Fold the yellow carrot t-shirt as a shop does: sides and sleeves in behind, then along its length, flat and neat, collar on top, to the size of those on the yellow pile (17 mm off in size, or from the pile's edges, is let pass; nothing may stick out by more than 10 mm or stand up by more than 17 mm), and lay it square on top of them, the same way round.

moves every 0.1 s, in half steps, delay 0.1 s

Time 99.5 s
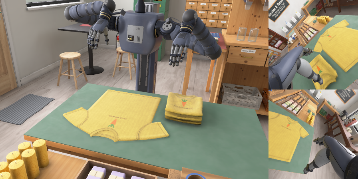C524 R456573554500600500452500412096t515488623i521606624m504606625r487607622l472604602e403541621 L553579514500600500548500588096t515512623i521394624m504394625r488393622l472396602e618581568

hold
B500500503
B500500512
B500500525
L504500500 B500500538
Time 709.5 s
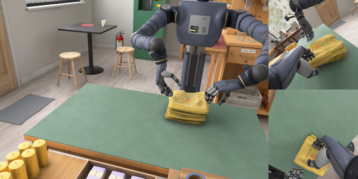C524 R549606487576552460448585512050t515515624i521580625m504580626r488580621l472581610e508570581 L596615479478597512596523483041t515481625i521425625m504426625r487425622l472424609e672552526

R475500533e467502529 L533502504505504509500
R478504530 L525506505
R481508527 L521510506
R483510525 L517512507
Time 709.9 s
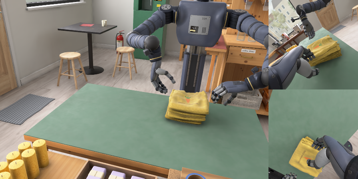C524 R543606495576552460448585512050t515515624i521580625m504580626r488580621l472581610e501571588 L603616480472595516593531482041t515481625i521425625m504426625r487425622l472424609e677555528

R484510522 L514512506
R485512519 L512510505
R488512516 L510510505
R492506509
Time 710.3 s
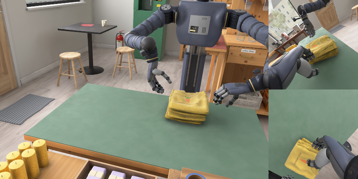C524 R540608500576552460448585512050t515515624i521580625m504580626r488580621l472581610e497572593 L606618481472595516593531482041t515481625i521425625m504426625r487425622l472424609e680556528

hold
hold
R504512505 L501510510
R507522508 L500520521
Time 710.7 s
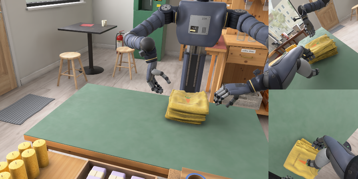C524 R539609501576552460448585512050t515515624i521580625m504580626r488580621l472581610e497573594 L607619481472595516593531482041t515481625i521425625m504426625r487425622l472424609e681556529

R508524510 L502524525
R509520508 L500520521
R509522508 L499518517
R510520505 L494516514
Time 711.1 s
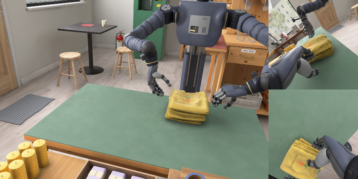C524 R541614503576552461448585512050t515515624i521580625m504580626r488580621l472581610e497575596 L607624486472595516593530482041t515481625i521425625m504426625r487425622l472424609e684558530

R510518505 L494514513
R511516503 L491510511
R511514503 L490508509
R511510501 L490504508
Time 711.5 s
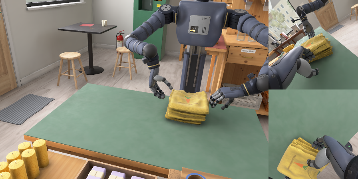C524 R543618503576552461448585512050t515515624i521580625m504580626r488580621l472581610e498577596 L605626489472595516593530482041t515481625i521425625m504426625r487425622l472424609e685559530

R510506499 L491502505
R508502498 L490500503
R506498498 L490500503
R506498498 L490498503m500499500
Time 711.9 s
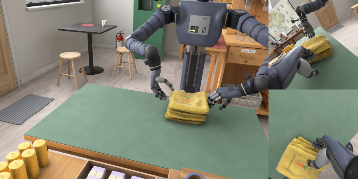C524 R545619503576552461448585512050t515515624i521580625m504580626r488580621l472581610e499578596 L604627489472595516593530482041t515481625i521425625m504426625r487425622l472424609e684560530

R506498498 L492498502
R506498498 L492498502
R506498498 L492498502
R506498500 L492498502
